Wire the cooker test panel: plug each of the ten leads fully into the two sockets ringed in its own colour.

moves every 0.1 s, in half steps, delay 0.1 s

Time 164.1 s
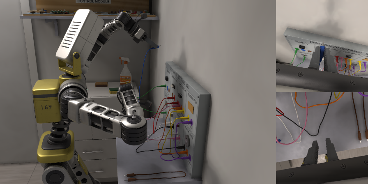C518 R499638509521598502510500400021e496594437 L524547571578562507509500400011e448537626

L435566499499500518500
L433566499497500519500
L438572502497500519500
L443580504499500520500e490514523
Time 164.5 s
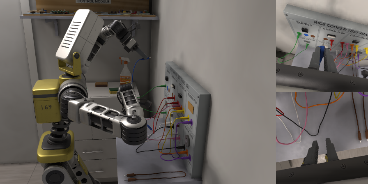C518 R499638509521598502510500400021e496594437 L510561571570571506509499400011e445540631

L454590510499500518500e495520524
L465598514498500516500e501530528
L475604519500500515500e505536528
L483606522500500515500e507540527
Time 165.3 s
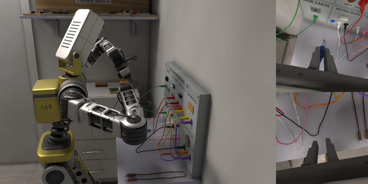C518 R499638509521598502510500400021e496594437 L497605579550586505509500400011e445554643

L480596551496500523500
L479592558498500527500
L479588565499500529500
L480582567499500529500
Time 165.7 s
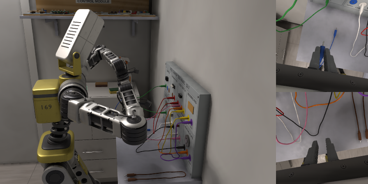C518 R499638509521598502510500400021e496594437 L493627591533594503509500400011e441567652

L483568559498500527500
L487552547498500520500
L493528525500500511500
L497508508
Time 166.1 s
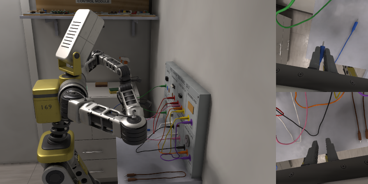C518 R499638509521598502510500400021e496594437 L489640603516599501509499400011e435576657

hold
hold
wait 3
L501498497
hold
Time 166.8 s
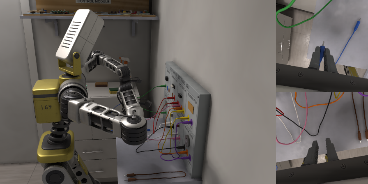C518 R499638509521598502510500400021e496594437 L489640603516599502509500400011e435577657

hold
hold
R504508526498502496500 L499508509500500496500
R511516554499504492500 L498514520500500489500
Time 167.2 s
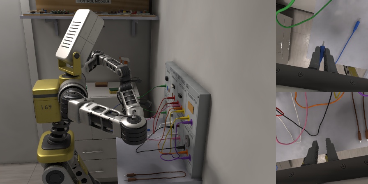C518 R499638510521598502509500400021e496594437 L490640603517599502509500400011e435576657

R517524577501504487500 L498522531500500485500e455514516
R519526589502504484500 L497524536501500482500
R519528594501506482500 L497524536503500481500
R520528596501506482500e527496608 L495526536503500481500
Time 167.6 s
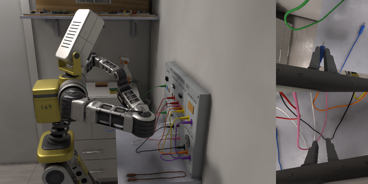C518 R503643527531595501506499400021e505597454 L489645609528596502509500400011e426580660

R520528596501506482500e520482602 L495524536501500482500
R522528595501504482500 L495524536501500480500
R520528596501504482500 L496524538501500480500
R516530597500504485500 L495524536501500482500
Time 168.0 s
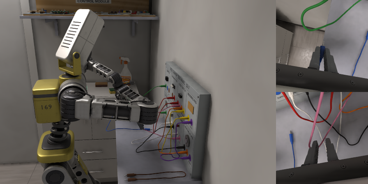C518 R509649547544590499501499400019e509596478 L488651617542591503509500400011e413586662

R506536604501500487500 L495524536503500481500
R494540613503496490500 L496524538501500480500
R478542615503490497500 L494522537499500483500
R497500508498500501500 L498498501500500504500 B500500500
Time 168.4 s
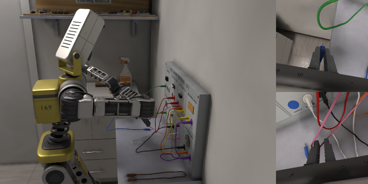C518 R517651558557582492490498401014e507597496 L488655624554584505509500400011e401591661

R499504513498498501500
R487514521500492506497
R480512519
L499500503
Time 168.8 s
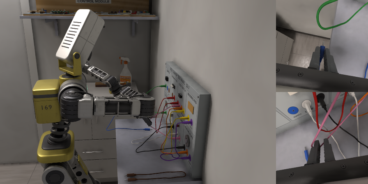C518 R519650558559580490486498401011e507596495 L488654623551586505509501400011e403590661

hold
R482510514501492508509
R476496504502490514500
R469482493504488520500
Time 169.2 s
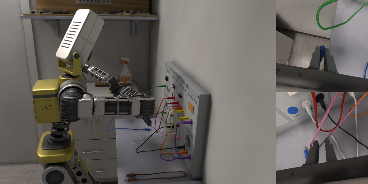C518 R519649557558581491487498401017e507596495 L488654622551586505508500400011e403590661

R467470488505488522500e507478465
R468462485505490522500e507462465
R465450488504492524500e506460472
R460442493502490525500e501456480
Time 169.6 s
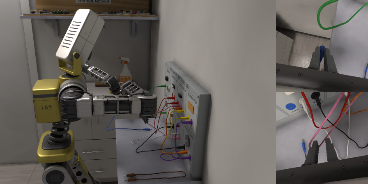C518 R513642553547588496493499400019e509591488 L488654623551586505508500400011e403590661

R458442498503490523500e499450483
R462450503504492520500e498464490
R474468506
hold
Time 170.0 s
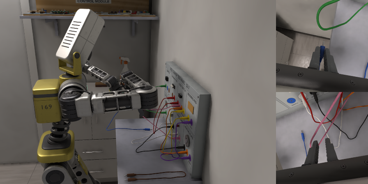C518 R507632551534594497497498400019e509582484 L488654623551586505508500400011e403590661

R487494510
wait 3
L497502503
L495502504
hold
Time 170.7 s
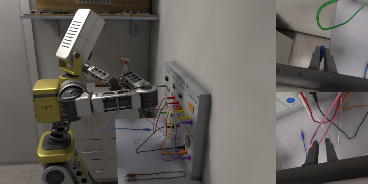C518 R507632551534594497497498400019e509582484 L488654623551586505508500400011e403590661

hold
hold
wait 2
R501492493506494510500
R514488477507494517500
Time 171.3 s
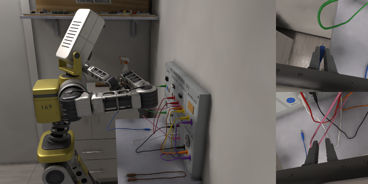C518 R507632551534594497497498400019e509582484 L488655623551586505508500400011e402590661

R525482466508494519500
R531478459504496516500
R520458470502498510500
R505438487502498506500
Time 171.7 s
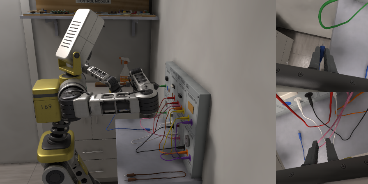C518 R513627544522597502500502400020e509582473 L488655623551586505508500400011e402590661

R497436497e492454497 L498500501
R497448499e490448497
R497470499
hold
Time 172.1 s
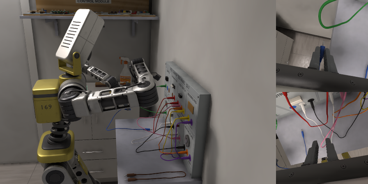C518 R512615543521598503501503400020e507574470 L487655623551586505508500400011e402590661

R500500500
hold
hold
hold
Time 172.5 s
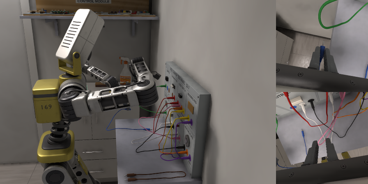C518 R512614543521598503501503400020e507573470 L487655623551586505508500400011e402590661

L502500499
hold
hold
hold
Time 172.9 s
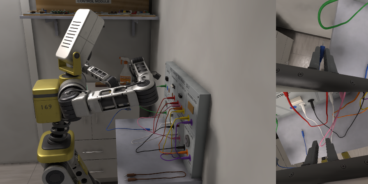C518 R512614543521598503501503400020e507573470 L488655623551586505508500400011e403590661

hold
hold
R500502504
R497504525498502496500
R494506550498502490500
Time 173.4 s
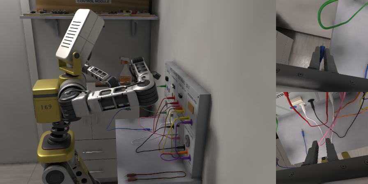C518 R512614543521598503501503400020e507573471 L488655623551586505508500400011e403590661

R493510572498500486500 L500500500
R492516585497502482500
R494528587498502479500
R497542581498502479500
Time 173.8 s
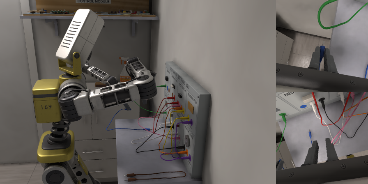C518 R511617557530595500500500400020e507571487 L488655623551586505508500400011e403590661

R499560567499504481500
R502576551501504480500
R504586531501502482500
R507592517500504485500
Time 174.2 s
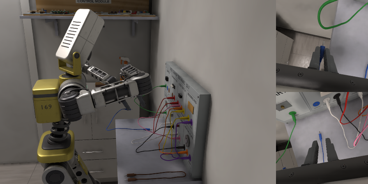C518 R510629572544590498497499400020e504575504 L488655623551586505508500400011e403590661

R508594510501504487500
R507590508501502487500
R506574504500502489500
R504556505499502492500
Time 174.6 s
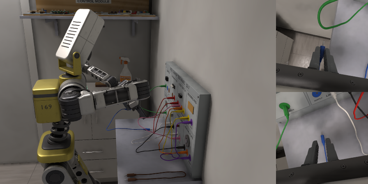C518 R512650575554584497495500400020e502584510 L488655623551586505508500400011e403590661

R502532504
hold
hold
hold
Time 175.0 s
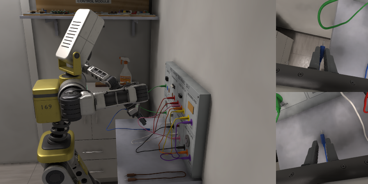C518 R513657576557582496494499400020e501589513 L488655623551586505508500400011e403590661

hold
R511520495
R519542494502502499500
R518546497
R513538499
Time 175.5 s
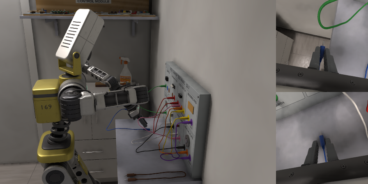C518 R515662575557582496493500400020e501591513 L488655623551586505508500400011e403590661

R506522500
R502508499500498500480
hold
hold
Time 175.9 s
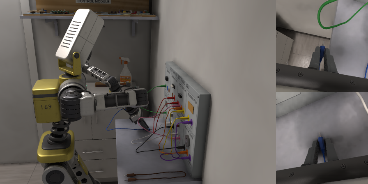C518 R516667575558582496493500400013e501594513 L488654623551586505508500400011e403590661

hold
R498498501
R490476502
R479450502 L500496500499500503500
R477446501500496504500 L496480502498500512500
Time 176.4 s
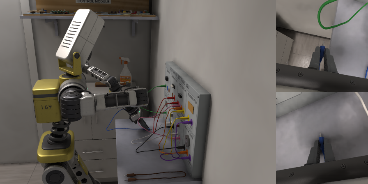C518 R516665575557582496494500400012e501593513 L488655623551586505508500400011e403590661

R481458501501488508500 L494460500496498523500
R493474499505482511500 L493432494493498535500
R503484497507480512500 L490410487489500541500
R515480494509486507500 L492398471487502527500
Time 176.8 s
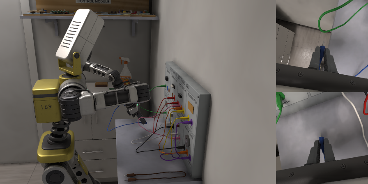C518 R512655575553585502501502400012e503587509 L487646623536593502510498400011e407588662

R522472491513492501500 L498396458485500506500
R526466489516498498500 L502398452484498493500
R529462490517500495500 L505400448484498487500e506472498
R530462490517500493500 L508402447485498485500e509468496
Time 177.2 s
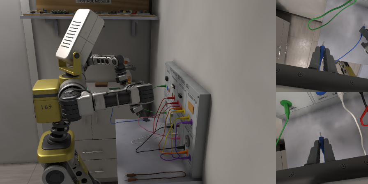C518 R516650573550585514509511401012e507584499 L486623615528596492510489401011e413582661

R530462490517502495500 L515404446484498483500e515466494
R531464487520502496500 L538414450482496482500
R530468488520500496500 L565430454481496480500
R527478491516500498500 L591458465483494479500
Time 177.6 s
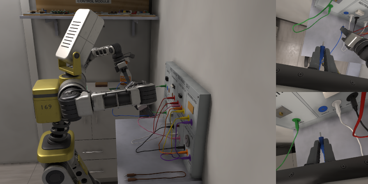C518 R523641571554580525508525403012e508581489 L490603603540590481510476404011e417574660

R521486494515500500500 L609482475485494480500
R517490495515500500500 L613496482488494481500e558484483
R517496495513500501500 L612504484488494481500e557488481
R522514495512500502500 L601520489489494485500
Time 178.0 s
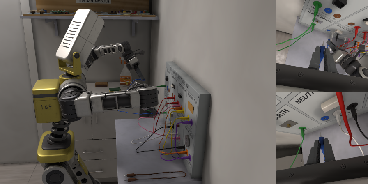C518 R528638569555576535509536407012e509582480 L512597597553581473509463407011e429569657

R527536498509500501500 L586542495493496488500
R529552501 L563556500
R527554502 L536558503
R515534500500500500500 L515538505
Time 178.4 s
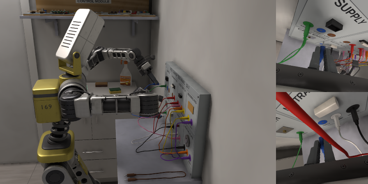C518 R533644569554574540508542410012e509587477 L531604595560574470508457410011e440571653

R504512500 L503514503
hold
L500502500
hold
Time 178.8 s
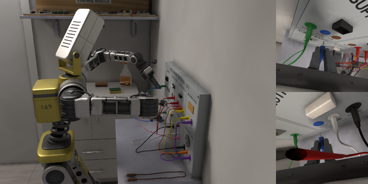C518 R535649569554574540508542410012e509590478 L533609595561574471508458410011e441573653

hold
hold
hold
hold
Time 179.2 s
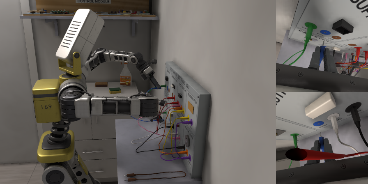C518 R535649569554574540508542410012e509590478 L533609595561574471508458410011e441573653

hold
hold
hold
hold
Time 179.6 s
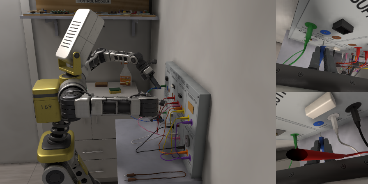C518 R535649569554574540508542410012e509590478 L533609595561574471508458410011e441573653

R517500499 L519500503
R532500498 L537500506
R534500499 L539502506
R529498501 L529500503e517494489
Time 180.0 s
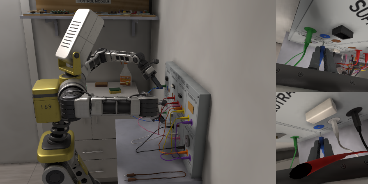C518 R538649569554574540508542410012e509590477 L537609596560574471508458410011e444573652

R522498502 L522498502
R524500501 L524500505
R529500501 L528498506
R530500500 L531498507
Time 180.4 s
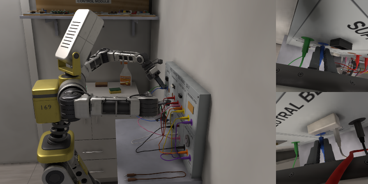C518 R543648569553575540509542410012e509590478 L541609596559575470508458410011e447572650

R539500501 L538500508
R544500501 L540500507
R541500500
R535500501
